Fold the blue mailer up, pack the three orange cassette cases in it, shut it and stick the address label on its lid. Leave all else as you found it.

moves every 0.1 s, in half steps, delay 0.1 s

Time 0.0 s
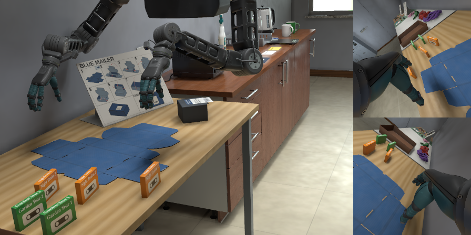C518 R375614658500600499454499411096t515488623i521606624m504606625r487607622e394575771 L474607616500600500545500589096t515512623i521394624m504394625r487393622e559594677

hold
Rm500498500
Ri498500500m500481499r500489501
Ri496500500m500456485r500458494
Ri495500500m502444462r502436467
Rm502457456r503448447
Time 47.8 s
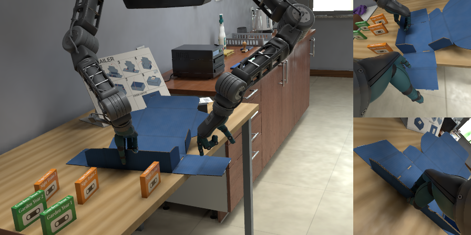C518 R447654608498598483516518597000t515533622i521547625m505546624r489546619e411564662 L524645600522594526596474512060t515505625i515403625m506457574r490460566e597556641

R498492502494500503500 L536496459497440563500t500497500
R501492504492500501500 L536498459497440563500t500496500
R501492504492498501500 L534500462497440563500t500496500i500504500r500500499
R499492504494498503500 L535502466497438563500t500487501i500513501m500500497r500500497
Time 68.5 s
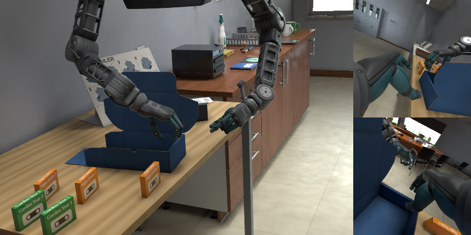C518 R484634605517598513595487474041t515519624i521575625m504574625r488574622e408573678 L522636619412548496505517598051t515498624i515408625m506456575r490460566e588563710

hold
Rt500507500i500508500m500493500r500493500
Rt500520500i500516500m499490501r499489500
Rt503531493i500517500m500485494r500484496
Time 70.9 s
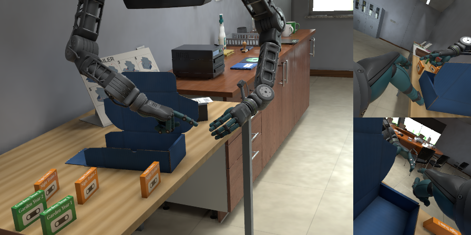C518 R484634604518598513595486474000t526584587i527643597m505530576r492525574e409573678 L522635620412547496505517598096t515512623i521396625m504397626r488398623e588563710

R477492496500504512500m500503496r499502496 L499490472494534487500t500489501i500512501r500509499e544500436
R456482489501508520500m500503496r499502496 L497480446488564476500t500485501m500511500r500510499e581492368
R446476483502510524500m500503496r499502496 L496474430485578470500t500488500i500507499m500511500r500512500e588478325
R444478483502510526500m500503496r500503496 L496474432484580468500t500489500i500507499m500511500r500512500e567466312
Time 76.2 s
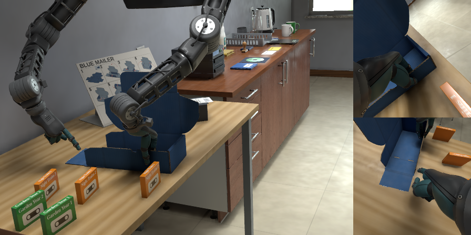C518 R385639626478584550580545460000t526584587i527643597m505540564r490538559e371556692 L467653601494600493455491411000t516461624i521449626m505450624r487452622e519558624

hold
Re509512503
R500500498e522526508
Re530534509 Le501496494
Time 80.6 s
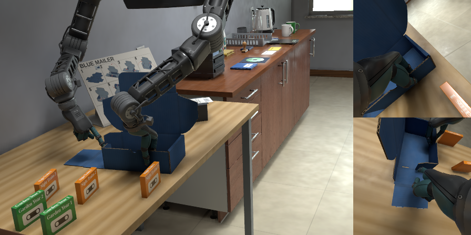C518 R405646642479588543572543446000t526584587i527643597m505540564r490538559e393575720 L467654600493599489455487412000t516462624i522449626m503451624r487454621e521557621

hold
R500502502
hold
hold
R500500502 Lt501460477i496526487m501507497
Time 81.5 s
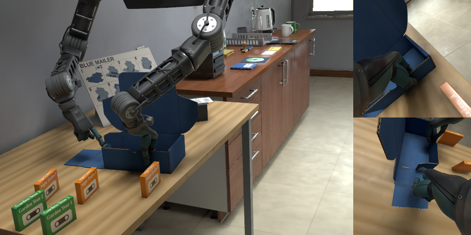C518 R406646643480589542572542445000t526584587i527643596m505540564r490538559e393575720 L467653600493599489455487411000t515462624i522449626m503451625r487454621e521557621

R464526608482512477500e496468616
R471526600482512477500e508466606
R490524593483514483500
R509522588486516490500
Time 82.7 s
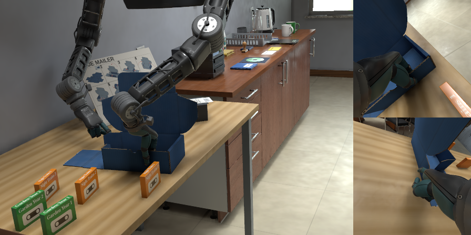C518 R414657672505596528567517428000t526584587i527643596m505540564r490538559e403567755 L467654600493599489455487411000t515462624i521450626m503452625r487454621e522557621

R483490438522480500500
R491488437523478502500i499500500
R503488435523476504500i496499502
R513488435523476504500i494498503
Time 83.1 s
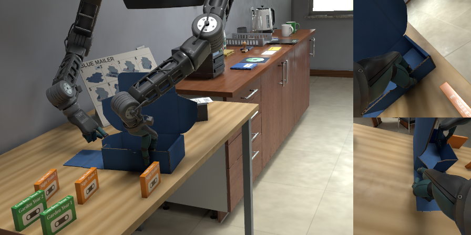C518 R411654659499590544577529443000t526584587i528642598m505540564r490538559e396573736 L467654600493599489455487411000t515462624i521450626m503451625r487454621e522557621

R528488440523476504500i494498502
R540488447523474504500i495503497
R553490456523470506500i499507493 Lt500459476m502507496
R560490469521470506500i504510489
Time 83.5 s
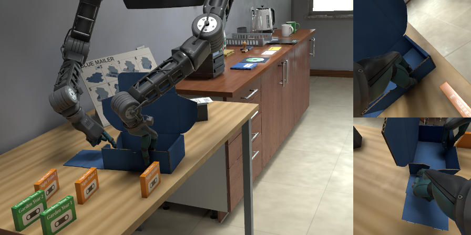C518 R418651646484579559586541469000t526584587i521641600m505540564r490538559e398577707 L467654600493599489455487411000t515462624i521450626m503451625r487454621e522557621

R560490496519478507500i510509488
R554492519517488507500i513503494
R534496521511494504500i513503494
R505498507502500502500i511503493
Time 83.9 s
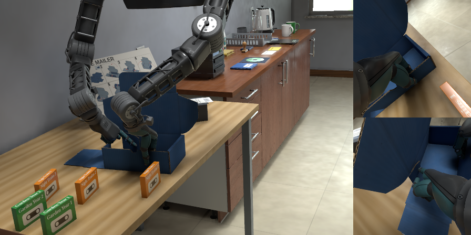C518 R428649647473571566586548484000t526584587i530647592m505540564r490538559e403579700 L467654601493599489455487412000t515462624i521450626m505451625r487453622e522557621

R463498496490514500500i507503493
R428496494479528497500i501503494
R404492519477540496500i491503495e459488582
R408488542481542493500i490500500
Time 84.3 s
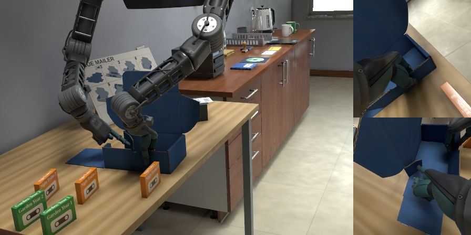C518 R418648646483577561583545467000t526584587i535649589m505540564r490538559e399578706 L467654600493599489455487412000t515462624i522450626m505451625r487453622e522557621

R442492538489526496500i494498503
R478496514i498498503
Ri500499501
R500500500500500500500
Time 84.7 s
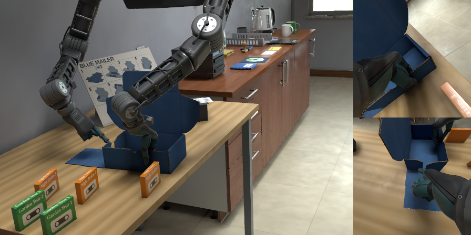C518 R409647652495582558577540451000t526584587i526645595m505540564r490538559e394575720 L467654600493599489455487412000t515462624i522450626m505451625r487453621e521557621

hold
Ri501502497
hold
Rt501500499
Rt499495509i498498503m500500501
Rt494471530i494486514m501501504r500500501
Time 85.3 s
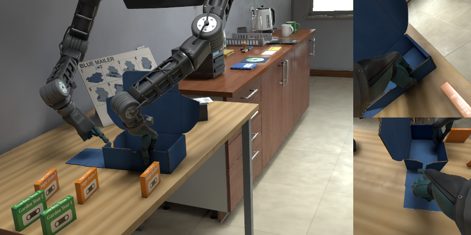C518 R409647652495582558577540451000t526584587i527644597m505540564r490538559e394575720 L467654600493599489455487412000t515462624i522450626m505451625r487453621e521557621

Rt490438539i490472522m501502507r500501504
Rt491422529i491468522r500501505
Rt494433510i494475514m500503507r500501505
Rt497457497r500502504
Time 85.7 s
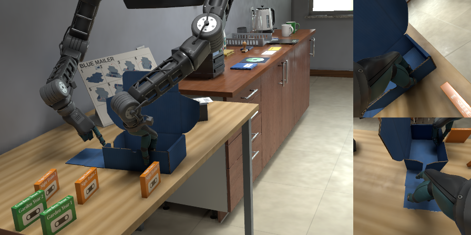C518 R409647652495582558577540451034t518531626i517619618m506541570r490539562e394575720 L467654600493599489455487412000t515462624i522450626m505451625r487453621e521557621

hold
hold
R478496490483526485500t499506500i500494502 L500506502496500501500
R454492479464554470500i500488502 L501502504494500501500t501459476r502508496
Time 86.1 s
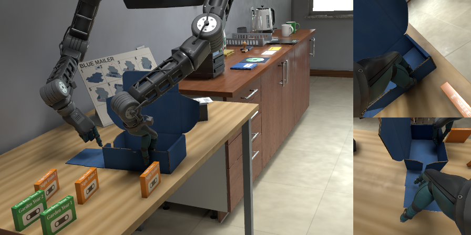C518 R409647652495582558577540451071t515489623i515606623m506544574r490540566e394575720 L467654600493599489455487412000t515462624i522450626m505451625r487453621e521557621

R442490480457564465500t500508501 L501498504492500501500
R445492477457564465500t500506500i500495500 L501496504492500503500
R445494477457566465500t500505500i500497499e553512538 L502492502492498503500
R446496479457566465500t500511501i500491501m500500499r500500499e565518523 L502492502494498503500
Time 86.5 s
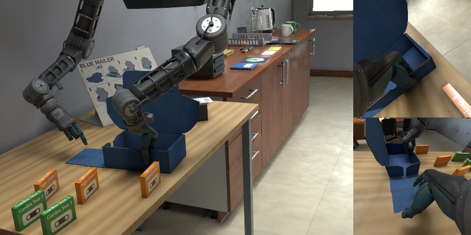C518 R400645646535590526553504416056t515498624i515594626m506544574r490541566e398575731 L467653601492598485455482412000t515462624i522450626m505451625r487454621e526558620

R448498481457564465500t500501500i500498500m501500500r500499500 L503492504494500503500
R450498480457564465500m500500501 L503492504492500501500
R454500479457564463500m500500501r500500501e545512492 L501492504492500501500
R460504478457564465500i500501500e525506492 L500490502492500503500
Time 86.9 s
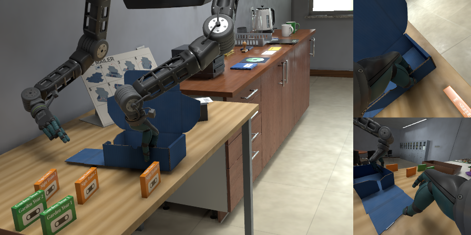C518 R388644639559574469498463407050t515502624i515591626m506544574r490540566e413579733 L468651602490597479456477413000t515462624i522450626m505451625r487454621e532558619

R462512482464556470500e521508478 L501488504490500504500
R477526482474542476500e523514456 L503486506487500504500r503508495
R497548484483522487500e508514442 L506480509483500507500
R514560489493508493500e492508441 L506476511481500507500
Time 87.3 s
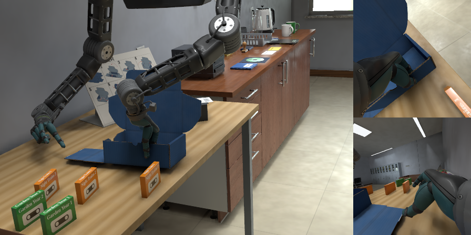C518 R381647633554550433458447426051t515502624i515592626m506544575r490540567e416582725 L468648603487595472456469416000t515462624i522450626m505451625r487454621e539558617

R529540489499500494500 L503484508
R536516486499498496500 L498496502496498503500r502507497
R540506485499496496500 L498500500
R538502485499496494500
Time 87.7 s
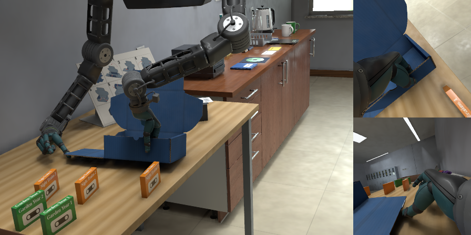C518 R387654631555547431455447428051t515502624i515592626m506544575r490540567e416582719 L468645604485592465458462418000t515462624i522450626m505451625r487454621e542557616

R523500490
hold
hold
hold
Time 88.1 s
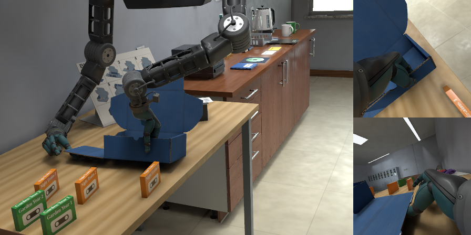C518 R392654629558545432455448427052t515501624i515592626m506544575r490540567e418583718 L468645604484592465458462418000t515462624i522450626m505451625r488454622e542558616

Rt501501500
R504490499497500496500 L497512496506500497500
R514472498495500493500 L494532487519500493500
R519460495492500491500 L493544483527500489500
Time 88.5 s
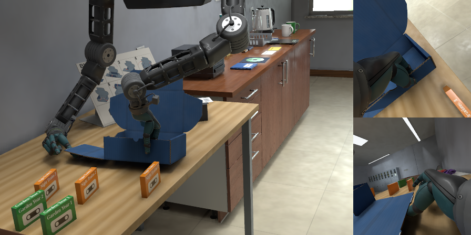C518 R392652629559543431455448428051t515502624i515592626m506544575r490540567e418583719 L468647603486594469457466416000t515462624i522450626m505451625r488454622e541558617

R521460492492502489500 L493546483527500489500
R529464491495502485500 L494536487521500492500
R550470485499502480500 L497518494511500496500
R568480482502504477500e547496524 Lt505461478m500511494r501505497
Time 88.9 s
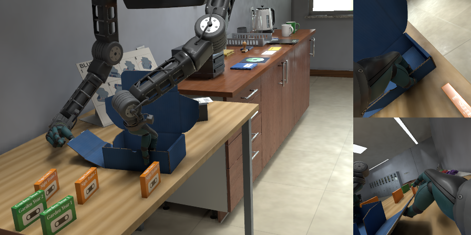C518 R398644627562535429449449430051t514502624i515592626m506544575r490540567e425583723 L467654601493599487456485412000t515462624i522450626m505451625r488454622e524558621

R573490489506504479500e535494537
R569500502511502482500e522490545
R568512519514502485500t502499501e522488545
R569524535515502491500t499493500e526486546
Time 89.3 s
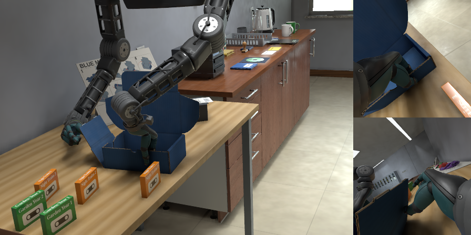C518 R413642625565530430441462429046t516507625i515592626m506544575r490540567e432581730 L467654601493599488455486412000t516462624i522450626m505451624r488454621e522557621

R559520551510502500500t500494500e525484551 L502514500
R547516561505502505500e521482553
R542516568504502501500t502496500e515480550
R540518568505502495500e514480544
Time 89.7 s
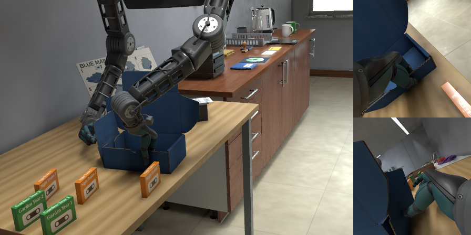C518 R425647637564534431440467427051t514502625i515592626m506544575r490540567e437578741 L467654600493599488455486412000t516462624i522450626m505451624r488454621e522557621

R536520569507502485500e516482534
R534518555507502481500t503497499e514486524
R533510525t501500500e504492513
R534502498t499502500e501498506
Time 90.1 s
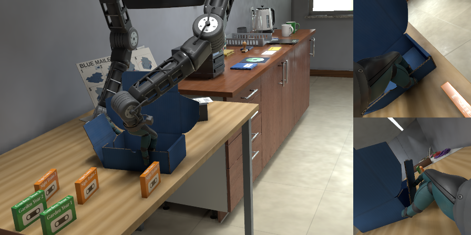C518 R433650649566531432436476427054t516499624i515593625m506544575r490540567e440574749 L467654600493599488455486412000t516462624i522450626m505451624r488454621e522557621

R534500488500500500500e504498501
R528494483498500498500i500498500e501502494
R508486476487498494500e491510481
R490476475479494494500
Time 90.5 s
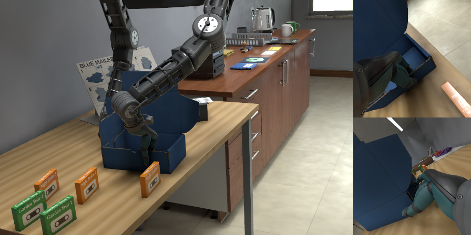C518 R440649646566529431435476428052t515501625i514592625m506544575r490540567e441574749 L467654600493599487455486412000t516462624i522450626m505451624r488454621e522557621

R487464486476488500500i501499500
R492456501475486508500
R493454507476484512500i501499500
R499464504479486510500i501499500
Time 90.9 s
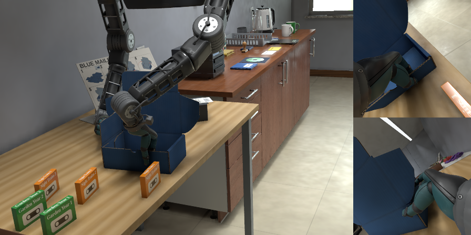C518 R438640644572518433444459428051t515501625i515591625m506544575r490540567e436576746 L467654600493599488455486412000t516462624i522450626m505451624r488454621e522557621

R515484495489492504500
R532502486498496500500
R536514484507496495500i501500501
R528520483516492489500
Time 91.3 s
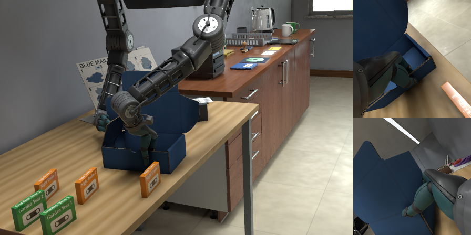C518 R442638643575516436447456428051t515501625i515591625m506544575r490540567e436577745 L467654600493599488455486412000t516462624i522450626m505451624r488454621e522557621

R516526485524490486500
R503530491526492485500i499500500e471502499
R499534504522494486500
R500536512518496489500t500504500i498497500r500500499
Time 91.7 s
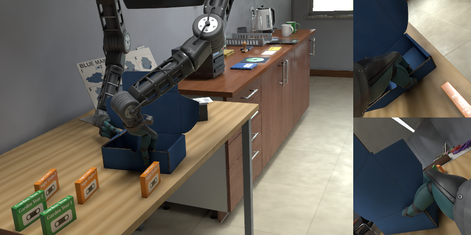C518 R443643641580517443448474419053t515501625i517593626m506544572r490540567e432577744 L467654600493599488455486412000t516462624i522450626m505451624r488454621e522557621

R508526509t500513500i498486500m500499500r500500497
R507512505t501522500i499476500m500500497
Rt500496500i498499500m500500503r500500501
Rt499492499i497505499m500500503r500500502
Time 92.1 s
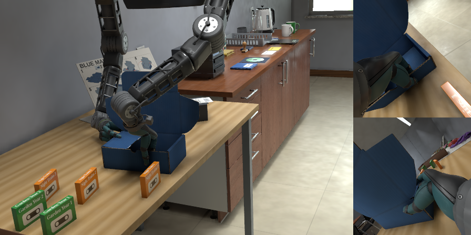C518 R443646642581517445448478417038t516511625i518583626m506544570r490540564e431577743 L467654600493599488455486412000t516462624i522450626m505451624r488454621e522557621

Rt499488499i497511499
R504504499502502498500t499495499i496509498m500500504
R504504499t500499500i496508498m500500504 L502510500t502474489i498516493m499506497r501503499
Ri495506498m500500505 L502502502498500500500t500495499i500503499m500501500r500501500
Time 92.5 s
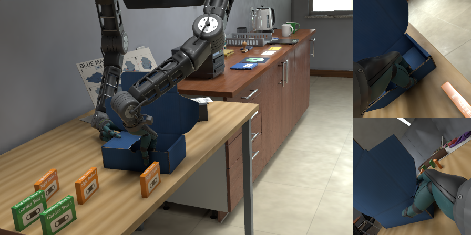C518 R443646642581517444448478418052t515501624i517590626m506544571r490540566e431577744 L467654600493599487455486412000t516462624i522450626m505451624r488454621e522557621

Ri495506498 L500494502t500502500i501498500m500498500r500498500
Rt500501500m500500505 L498486502t500503500i501495501m501496500r500495500
Ri496504499m499500506 L494470503494496501500t500506499i500490500m501491500r500491500
L489442504485484505500t499517499i500478500m500481501r499476500
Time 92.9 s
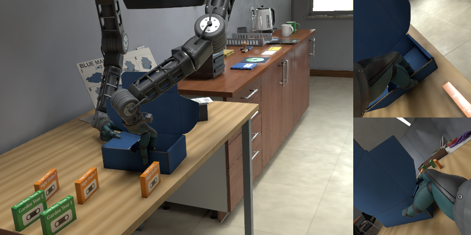C518 R444646642581517444448478417052t515502624i515594625m507543573r490540566e431577744 L466651601493599486455485412005t517468625i521447626m505449624r488451621e524557620

L481426509483468507500t499531497i500468500m500472501r499466500
Ri496501500 L472432515491450506500t499535497i500474500m499470501r500472501e546494482
Ri496499500 L459452523505434505500t499517499i500482499m499479500e520500497
Ri496498500 L450470527519420503500t500502500r501491500
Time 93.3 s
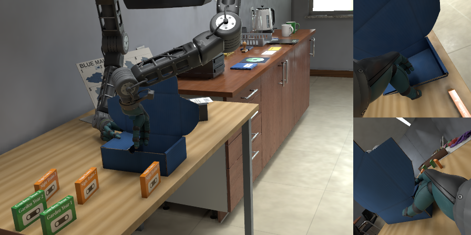C518 R444646642581516444448478417053t515502624i515596625m506543577r490540566e431578744 L461637603494597476483475405069t516500623i521416626m505417626r487417622e535556616

Ri497497500m501500501 L448484529531412503500t500494501r500494499
Ri497497500 L449490531533408504500
Ri497496500m501500500 L450492531533406502500
L450492531533408502500
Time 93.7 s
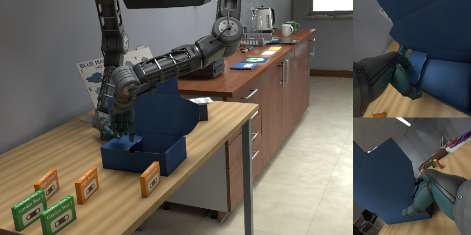C518 R444645642581516444448478418052t515502624i515595625m506543577r490540566e431577743 L450634610502600496547495412071t515497624i522411625m504411626r487410622e536560620

Ri497496500m500500499 L450494531533410504500
L452498530529418505500t500499500
Ri498496500m500500499 L456510528523434504500
Ri498495500m500500498 L457530522513466502500
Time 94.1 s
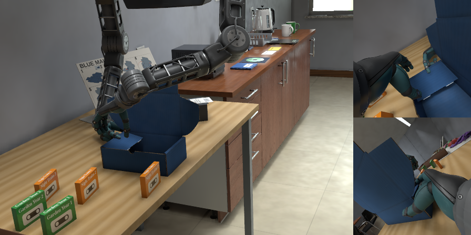C518 R444645642581516444448478418052t515502624i514594625m507543576r490540566e431577743 L438633618494598520592513463070t515496624i522411625m504411626r487410621e541570631

L464538516502490502500
L479522508
Ri498495500
hold
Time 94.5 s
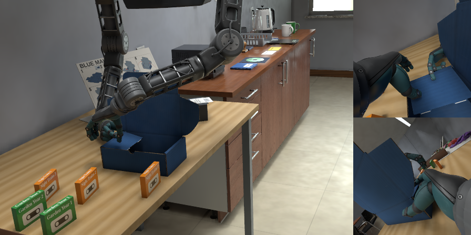C518 R444645642581516444448478418051t515502624i514593625m507543574r490540566e432577743 L433638620493597521593514467070t515496624i522411625m504411626r487410621e537571633

hold
hold
Ri499495501
L503502504
hold
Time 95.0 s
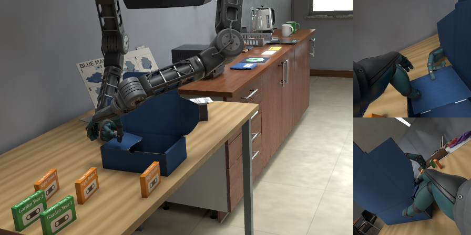C518 R444645642581516444448478418051t515502624i515592625m507543574r490540566e432577743 L433638620492598521593514467070t515496624i522411625m504411626r487410621e537571634

hold
Ri498494500
hold
L500502500t500495500i499504500m500503500r500504500
R503504504502502500500 L500516500500504500500t500494500i499506500m500505500r500505500
R504504501504506499500 L498534500500506500500t500494500r500505500
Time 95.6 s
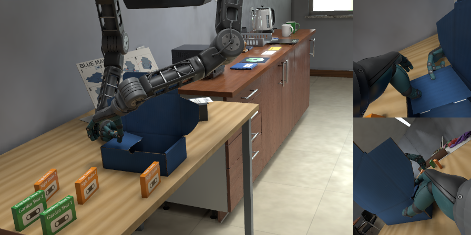C518 R444645642581516444447478418051t515502624i515592625m507543574r490540566e432577743 L433639620492598521593514467066t515494624i521413625m504413626r487412621e537571634

R506506501504510499500i499495500 L496544499500508500500t500494500i500505500m500505500r500505500
R506506501502510500500 L493546497500508500500i500505500m500505500r500505500
R504500501 L495544497t499495500i500505500m500505500r500505500
R502496502502504498500i499498500m499500501 L498540500500502500500t498495500i500505500m500505500r500505500
